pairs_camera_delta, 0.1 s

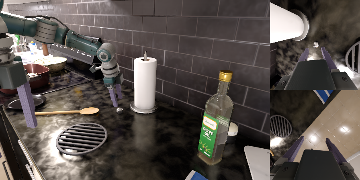R -218 82 333, 0 92 39, -16 39 -91, 80. L -76 44 813, 13 80 59, -29 60 -75, 45. Camera 436, 0 -92 -39

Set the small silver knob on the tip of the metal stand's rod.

R: position x=+0 y=+0 z=+0 | L: position x=+3 y=+5 z=+4 rotation rx=+5.0 ry=+15.2 rz=+15.1
